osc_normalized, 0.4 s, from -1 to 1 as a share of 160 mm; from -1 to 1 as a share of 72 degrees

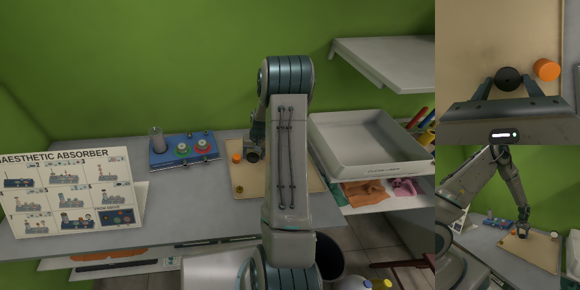R 556 -107 19, 0 1 -100, 23 97 1, 70. Base. Camera 3 138 723, 67 -10 -73, -15 -99 0

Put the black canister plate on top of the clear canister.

[0.000, 0.000, -0.003, 0.000, 0.000, 0.000, 0.46, 0.000, 0.000, 0.000]
